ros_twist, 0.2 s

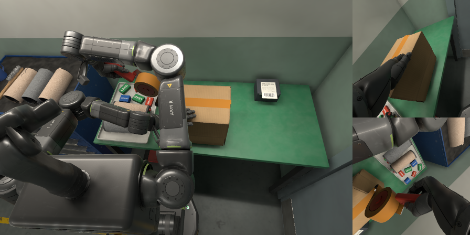R 467 11 403, 32 -73 -60, 26 68 -69, 16, tips 17 28 124, 23 59 124, 4 60 125, -10 41 113, -17 27 87. L 296 -189 210, 6 -7 -100, -62 78 -10, 30, tips 56 -104 75, 27 -144 96, 5 -154 101, -17 -144 98, -39 -123 85. Base. Camera -99 -290 945, 53 12 -84, 4 -99 -12

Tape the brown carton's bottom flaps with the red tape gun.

right_twist: {linear: {x: 0.010, y: 0.083, z: -0.055}, angular: {x: -0.45, y: 0.05, z: 0.01}}
right_gripper: {position: 0.001}
right_thumb: {thumb_x: 0.000, thumb_y: 0.000, thumb_z: 0.000}
right_index: {index_x: 0.000, index_y: 0.000, index_z: 0.000}
right_middle: {middle_x: 0.000, middle_y: 0.000, middle_z: 0.000}
right_ring: {ring_x: 0.000, ring_y: 0.005, ring_z: 0.001}
right_little: {little_x: 0.000, little_y: 0.000, little_z: 0.000}
left_twist: {linear: {x: 0.000, y: 0.005, z: 0.002}, angular: {x: 0.00, y: 0.00, z: 0.00}}
left_gripper: {position: 0.016}
left_thumb: {thumb_x: 0.000, thumb_y: 0.000, thumb_z: 0.000}
left_index: {index_x: 0.000, index_y: 0.000, index_z: 0.000}
left_middle: {middle_x: -0.005, middle_y: 0.002, middle_z: 0.000}
left_ring: {ring_x: 0.000, ring_y: 0.000, ring_z: 0.000}
left_little: {little_x: 0.000, little_y: 0.000, little_z: 0.000}
cmd_vel: {linear: {x: 0.000, y: 0.000}, angular: {z: 0.00}}
